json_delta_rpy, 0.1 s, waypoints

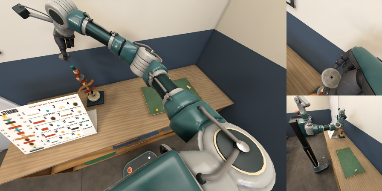R 701 113 412, -5 37 -93, 99 16 1, 30, tips 16 16 124, 15 76 125, 7 45 63, -10 43 56, -22 42 51. Base. Head -28 55. Camera 119 -35 688, 51 -27 -82, -46 -89 0

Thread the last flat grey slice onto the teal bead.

{"arm": {"position": {"x": -0.2, "y": -0.2, "z": -0.7}, "rotation": {"roll": -0.1, "pitch": 0.5, "yaw": -0.6}, "grip": 0.15, "thumb": {"thumb_x": 0.8, "thumb_y": 9.1, "thumb_z": -1.0}, "index": {"index_x": 0.7, "index_y": -7.9, "index_z": -1.0}, "middle": {"middle_x": 0.0, "middle_y": -0.8, "middle_z": 0.8}, "ring": {"ring_x": -0.1, "ring_y": 0.2, "ring_z": 0.0}, "little": {"little_x": 0.7, "little_y": -0.8, "little_z": 0.6}}, "base": {"forward": 0.2, "left": 0.5, "turn_left": 0.0}, "head": {"pan": 0.1, "tilt": 0.0}}
